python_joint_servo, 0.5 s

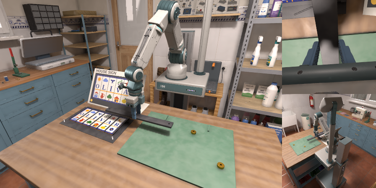R joints -2 41 -15 104 16 37 69, 562 -80 86, 0 0 -100, -100 1 0, 40. Torso joints 603. Base. Camera 1161 257 531, -80 -41 -43, -44 90 -3
arm.servo_j([-0.035, 0.713, -0.256, 1.818, 0.280, 0.649, 1.197])
arm.gripper.move(0.040)
torso.move(0.603)
base.move(0.000, 0.000, 0.000)

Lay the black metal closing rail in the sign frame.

arm.servo_j([0.192, 0.911, -0.263, 1.394, 0.271, 0.870, 1.054])
arm.gripper.move(0.030)
